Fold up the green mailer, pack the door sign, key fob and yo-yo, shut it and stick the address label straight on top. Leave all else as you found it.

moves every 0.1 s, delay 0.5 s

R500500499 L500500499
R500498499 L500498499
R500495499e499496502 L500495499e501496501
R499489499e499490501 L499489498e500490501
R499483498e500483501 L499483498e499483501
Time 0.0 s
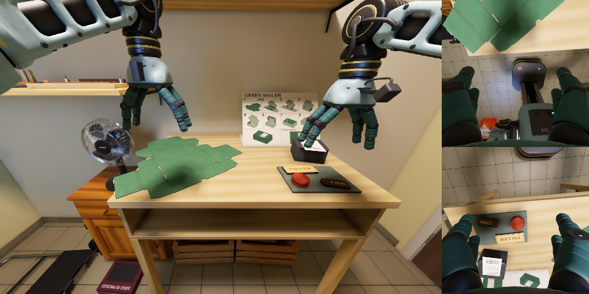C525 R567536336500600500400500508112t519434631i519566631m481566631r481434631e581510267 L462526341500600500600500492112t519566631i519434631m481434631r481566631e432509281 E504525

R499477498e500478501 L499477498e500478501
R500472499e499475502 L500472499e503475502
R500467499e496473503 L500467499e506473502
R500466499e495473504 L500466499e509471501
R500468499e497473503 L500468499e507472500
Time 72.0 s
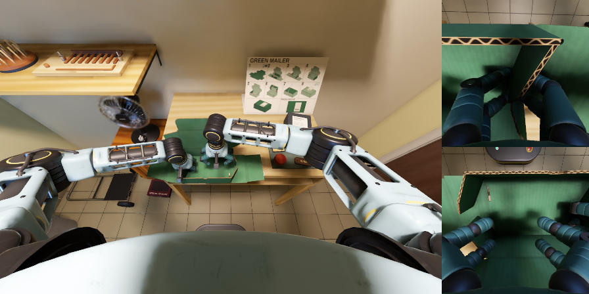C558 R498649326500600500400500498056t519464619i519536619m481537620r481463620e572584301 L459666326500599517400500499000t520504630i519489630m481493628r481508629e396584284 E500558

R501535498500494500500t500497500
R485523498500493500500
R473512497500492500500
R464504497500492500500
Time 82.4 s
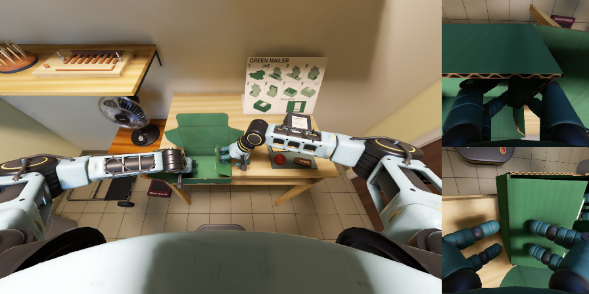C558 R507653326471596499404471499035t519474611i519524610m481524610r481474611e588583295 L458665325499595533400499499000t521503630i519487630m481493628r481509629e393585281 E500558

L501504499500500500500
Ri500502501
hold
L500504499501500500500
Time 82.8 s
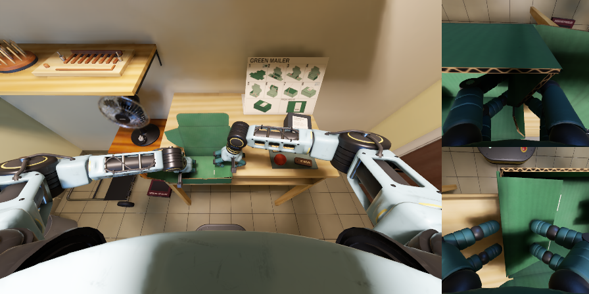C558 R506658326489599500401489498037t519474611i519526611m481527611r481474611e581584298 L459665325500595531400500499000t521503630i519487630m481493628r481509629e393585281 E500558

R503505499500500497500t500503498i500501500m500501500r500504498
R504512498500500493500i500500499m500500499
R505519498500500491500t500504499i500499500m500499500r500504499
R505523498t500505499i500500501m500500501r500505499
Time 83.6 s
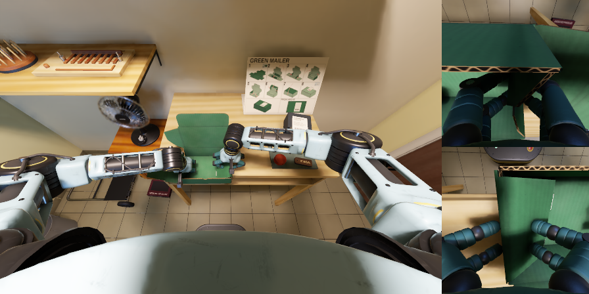C558 R507661325495600500400495499034t519476609i519526610m481527611r481476609e577585299 L459665325500595531400500498000t521503630i519487630m481493628r481509629e393585281 E500558

R504502500t500505500r500505500
R503498499t500505500r500505500
R504496499t500499500r500503500
R504495500t500504497i500491496m500491496r500506496
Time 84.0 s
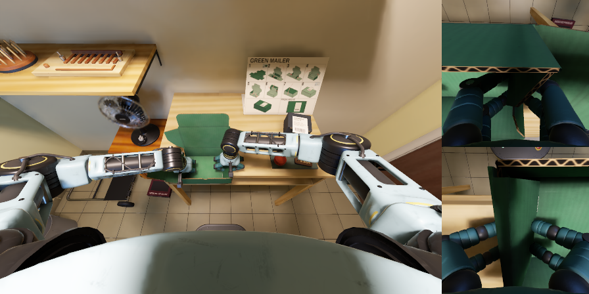C558 R508668325500600500400500499029t519481609i519526611m481527611r481482609e575588298 L459665325500595530400500498000t521503630i519487630m481493628r481509629e393585280 E500558

R503495500t500508493i500482490m500482490r500512490
R502496500t500511491i500477485m500477486r500516486
R502497499m500480487
R501497499t500506495i500485490m500485491r500512490
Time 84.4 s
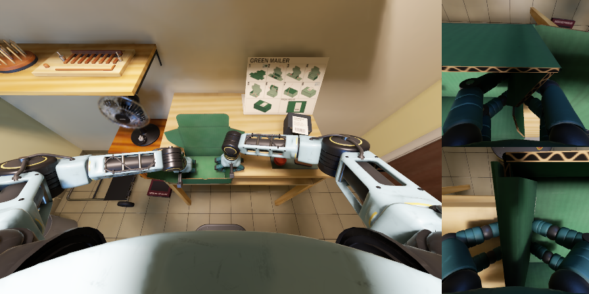C558 R509669325500600500400500499024t519487610i519527611m481528612r481486609e576588297 L459665325500595530400500498000t521503630i519487630m481493628r481509629e393585280 E500558

Rt500508497i500491495m500492494r500513493
hold
hold
Rt500507496
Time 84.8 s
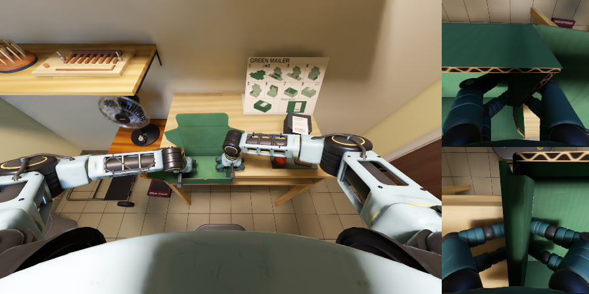C558 R510668325500600500400500499009t519492605i519517607m481517607r481493605e577587298 L459665325500595531400500498000t521502630i519487630m481493628r481509629e393585280 E500558

Rt500507495i500490493r500512491
hold
R498500499t500506496i500491494m500493494r500510492
R498504499500499499500t500503498i500496497m500497497r500506495
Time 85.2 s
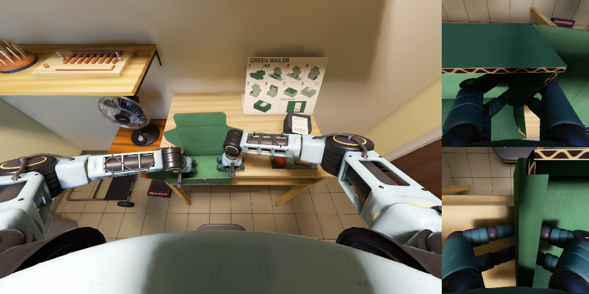C558 R510668325500600500400500499003t519495605i519514606m481515606r481495605e577587297 L458665325500595530400500498000t521503630i519487630m481493628r481509629e393585280 E500558

R497509499t500502499i500498499m500500499r500504497
R497512499500499498500t500501500i500501500m500501500r500502499
R496512499i500501501m500502501
R496512499t500500501i500502501m500503501r500501500
R496513499r500500501
R496512499t500499501i500502502m500501500r500499502
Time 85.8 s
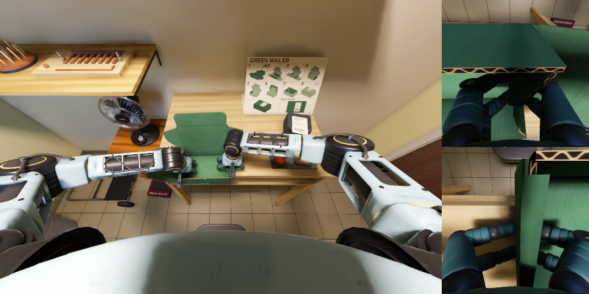C558 R510668325500600500400500499004t519495606i519515607m481516607r481496605e576587297 L458665325499595530400500498000t521503630i519487630m481493628r481509629e393585280 E500558

R497511498i500502502m500501500
R497512498500500499500t500499501i500501500
R498514498m500501500
Rm500501500
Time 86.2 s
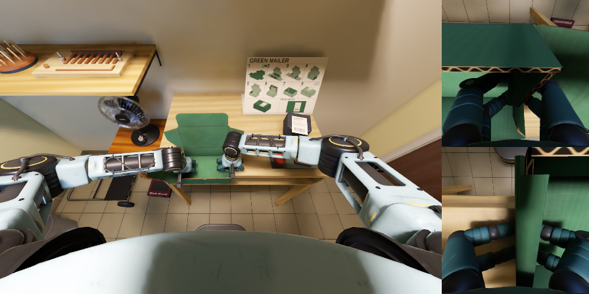C558 R510672326501600500400501498007t519494606i519517607m481518608r481495605e574589297 L458665325499595531400500498000t521503630i519487630m481493628r481509629e393585281 E500558

hold
R499500501500500500500 L499501501500500500500
hold
R499501501
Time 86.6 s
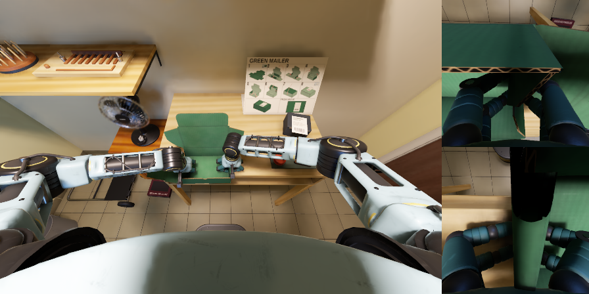C558 R510673326500600500400500498009t519493607i519518608m481519608r481493607e574589298 L458665325499595531400500498000t521503630i519487630m481493628r481509629e393585281 E500558

Rt500502500i500499500
Rm500499500r500502499 Lt500495498
hold
R499503499
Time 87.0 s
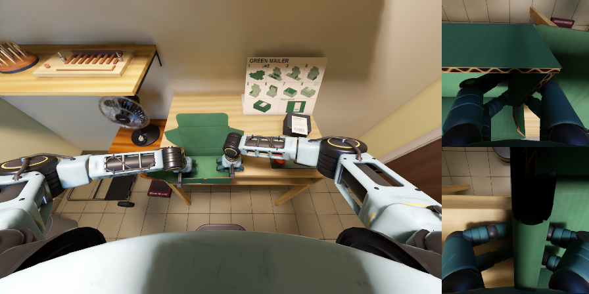C558 R510672326499600500400499498010t519492608i519519608m481520608r481493608e575589297 L458665325499595530400500498000t521503630i519487630m481493628r481509629e393585281 E500558

R499505499499500499500 Lt500495497
R498506499499500498500 Lt499495497
R498507499t500501499
R498509499r500502500
R498510499500500498500
R498511499
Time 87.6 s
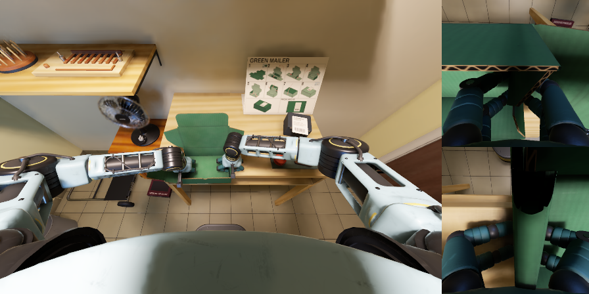C558 R510672326500600501400500498009t519493609i519518608m481519608r481493608e575589297 L458665325499595530400500498000t520503630i519487630m481493628r481509629e393585281 E500558

R498512499
R498512499499500498500
hold
hold
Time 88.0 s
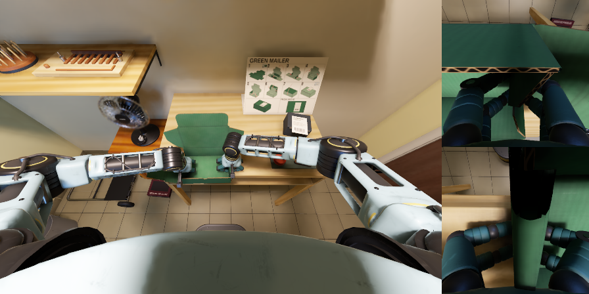C558 R510673327500600500400500498009t519493608i519518608m481519608r481493608e574589298 L458665325499595531400500498000t519504630i519488630m481493628r481509629e393585281 E500558

hold
Lt500496498i500509496m500505497r500493497
R497511499 Lt500499499i500502499m500501499r500498499
R497510499 Lt500502500i500498500m500498500r500502500
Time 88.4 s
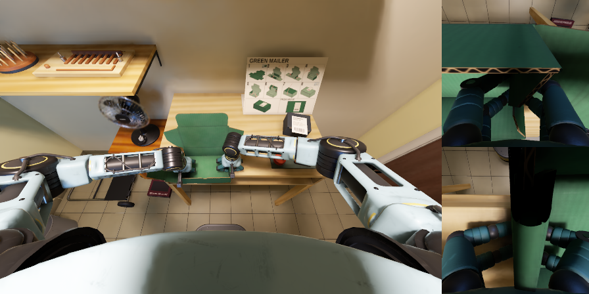C558 R510673327500600501400500498008t519493608i519518607m481519608r481493608e574589298 L458665326499595531400500498000t519504630i519489630m481493628r481509629e393585282 E500558

R497509499499499497500 Lt500504500i500496500m500497500r500504500
L499499500498500500500t500509500i500493500m500493500r500507500
L498498500495500500500t500517501i500488501m500488502r500513501
L497492500489499499500t500517500i500493501m500491502r500514501
L496487500483499499500i500498501m500493502r500513501
L496481500481499499500t500502500r500505500
L497477500482500499500t500497500i500503500m500501500r500496500
L497473499486500499500t500488498i500513496m500513496r500482496
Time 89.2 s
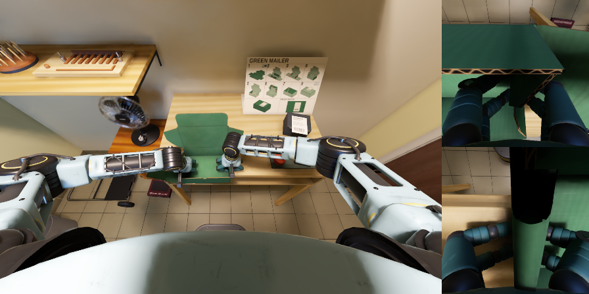C558 R510672327501600501400501497009t519493608i519518608m481519608r481493608e573589298 L458665325499595530400499498011t519510630i519484630m481489629r481514630e393585282 E500558

L496470499489500499500t500481494i500525489m500526489r500470490
L494470500t500481492i500526487m500527486r500471487
L492470502t500493497i500511495m500512495r500488495
L489470501499500499500t500502501i500497502m500499501r500497499
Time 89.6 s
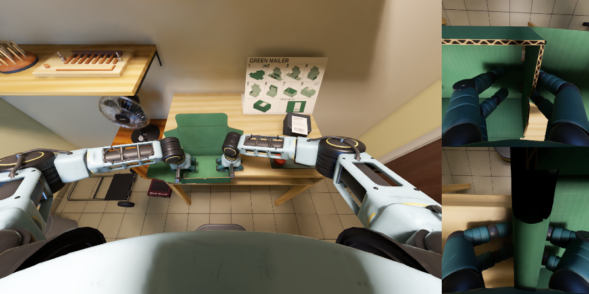C558 R510673327501600501400501497009t519493608i519518608m481519608r481493608e574589298 L457661325500599513400500497029t519524631i519479631m481481631r481527631e393582284 E500558

L483469499499500497500t500512505i500481508m500483506r500513505
L474467496500500491500i500482507
L465466496500500485500
L465472497500500484500
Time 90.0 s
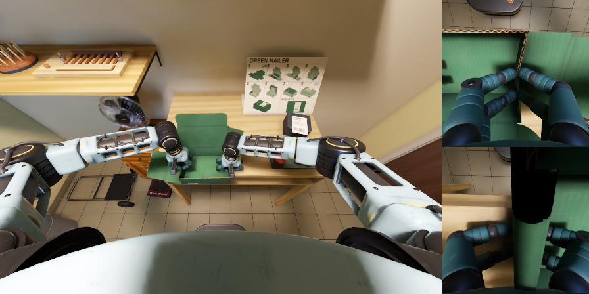C558 R510673327501600501400501497009t519493608i519518608m481519608r481493608e574589298 L456651324500600502400501497000t519508626i519499624m481497625r481507626e392578285 E500558

L471479498500500486500
L483489500
L492495501
Lm500499500
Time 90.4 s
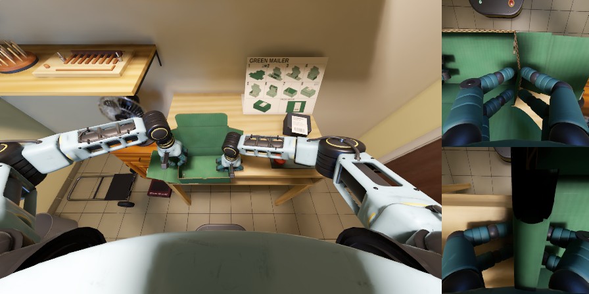C558 R509673327501600501400501497009t519493608i519518608m481519608r481493608e573589298 L450640323506600501400506497018t519518631i519484630m481484630r481517630e383572277 E500558

hold
hold
hold
hold
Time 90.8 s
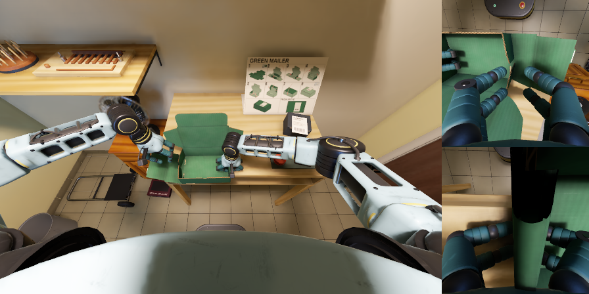C558 R510673327501600500400501497008t519493608i519518608m481519608r481493608e574589298 L443634323520598502402520498024t519520631i519480631m481480631r481520631e378567269 E500558

L499500500
L498500500
hold
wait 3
Lt499507502i500493502m500493502r500507502
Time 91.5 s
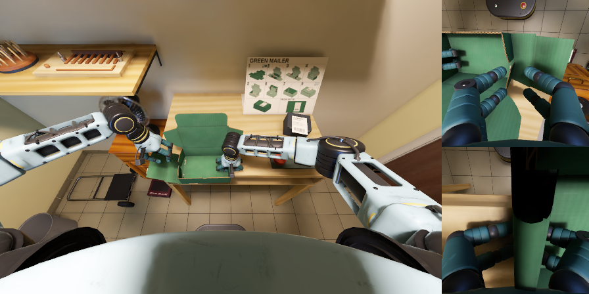C558 R510673327501600500400501497008t519493608i519518608m481519608r481493608e574589298 L442633323521598502402521497024t519520631i519480631m481479631r481520631e378567268 E500558

Lt499522504i500478504m500479504r500522504
Lt500536502i500465502m500464502r500535502
Lt500537499i500462499m500461499r500537499
Lt500527496i500470496m500471496r500529496
hold
Lm500493498
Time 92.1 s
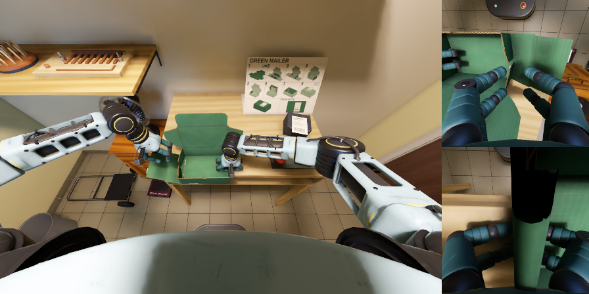C558 R510673327501600500400501497008t519493608i519518608m481519608r481493608e574589298 L442633323521598502402521497030t519523632i519477632m481477632r481523632e378567268 E500558

Li500497499r500504499
Rr500501499 L498502500t500495500i500505500m500506500r500495500
R498508498r500501500 L489506497500500501500t500488500i500512500m500512500r500488500
R498506498t500499500i500501500m500501500r500499500 L479511493500500503500
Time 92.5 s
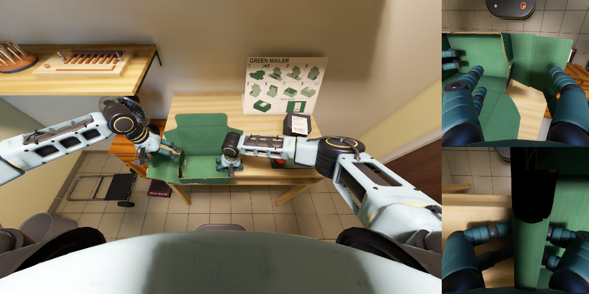C558 R510673327501600500400501497008t519493608i519518608m481519608r481493608e574589298 L442633323521598502402521497108t519563632i519439633m481439633r481560633e378567268 E500558

R498505498t500496500i500503500m500503500r500497500 L471515490500500504500t500489499i500511499m500510499r500489499
R498504498499499498500t500494500i500505500m500505501r500494500 L467516488500500504500t500489500i500510500m500511500r500489500
R498503498t500489500i500504501m500503501r500488500 L466517487499500504500t500489496i500511498m500511497r500489496
R498502498t500492501i500500501m500500501r500490501 L467516487500500505500t500488489i500512492m500512491r500488490
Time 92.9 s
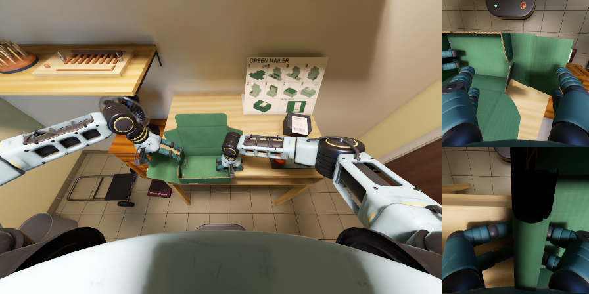C558 R510673327501600500400501497008t519493608i519518608m481519608r481493608e573589298 L441633323521598502402521497111t518563631i519437631m481437632r481563631e377567268 E500558

Ri500496501m500497501r500494501 L468516487500500505500t500485484i500512487m500513486r500485485
Ri500496501 L468516487500500505500t500485484i500516483m500516483r500484484
Rm500497501 L468516487500499505500t500489489i500514486m500513486r500487487
Rm500498501 L468516486500499505500t500495495i500510490m500507493r500495494
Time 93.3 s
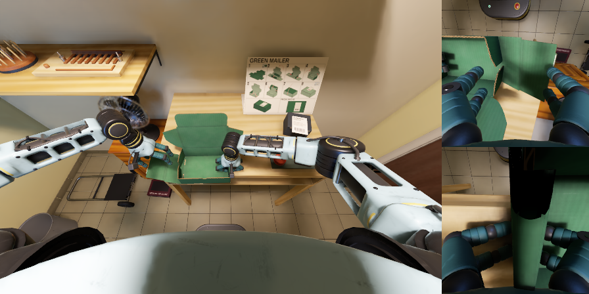C558 R509672326501600500400501497016t519489608i519521608m481522608r481490608e574589297 L432638319517599501401517497082t518548631i519450631m481451631r481549631e375565261 E500558

L468516487500499505500t500498498m500504496r500497496
L468516487499500505500i500501499m500502499r500499499
L468516487500500506500t500495498i500506498m500508497r500492497
Rm500500501 L470515487500500505500t500498499i500502499m500502499r500497499
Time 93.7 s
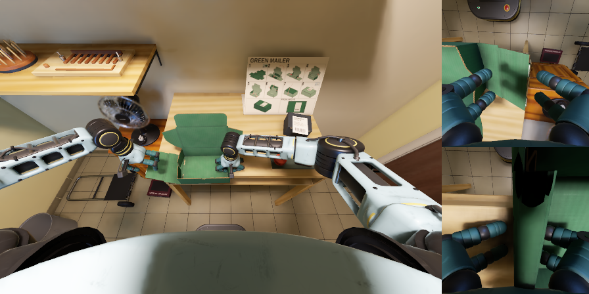C558 R509672326502600500400502496020t519482609i519518609m481520609r481482609e573589297 L422644315512599501401512497048t519530615i519466618m481467617r481532617e373563255 E500558

L479511491500500504500t500495498i500507496m500507497r500493497
Rm500501501 Lt500502500i500498500m500497500r500503500
L497502498
hold
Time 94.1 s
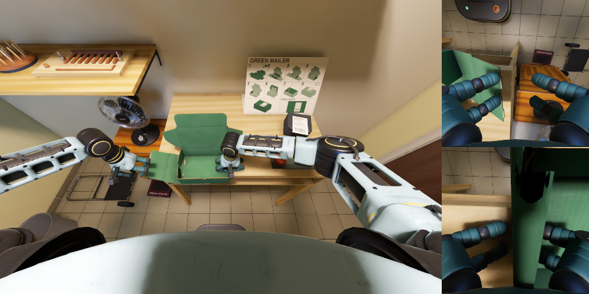C558 R509672326502600500400502496020t519482609i519518609m481519609r481482609e573589297 L411649311507600501400507497037t519527611i519473612m481473612r481527612e372561250 E500558

Rm500502501
hold
Li500499500
L501499499
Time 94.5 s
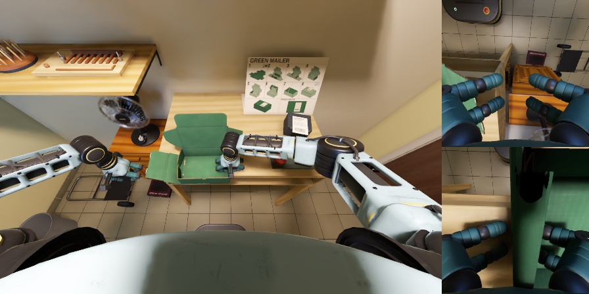C558 R509672326502600500400502496020t519482609i519518609m481519609r481482609e574589297 L404653308503600501400503497031t519524610i519477610m481477610r481523610e372560249 E500558

L502498499
Rm500502502
Rm500503502
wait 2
R500504499t500505500i500495500m500496501r500505500
Rm500495500
